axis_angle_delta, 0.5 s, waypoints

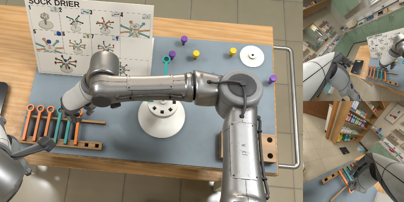R 641 -214 173, -2 -2 -100, 31 95 -2, 18, tips 16 33 134, 25 67 136, 7 68 136, -12 68 132. L 559 -49 483, 0 0 -100, -100 0 0, 104, tips 9 10 133, 25 -112 135, 6 -113 135, -11 -113 131. Base. Camera 258 -165 1165, 27 -23 -94, -64 -77 1

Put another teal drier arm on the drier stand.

right position: 3.1 7.6 -8.3; rotation: 0.03 -0.04 -1.00 26.7; gripper: 1.8; thumb: 0.0 0.0 0.0; middle: 0.0 0.0 0.0
left position: 0.1 0.0 0.0; rotation: -0.83 -0.56 -0.02 0.1
base: 0.0 0.0 0.0
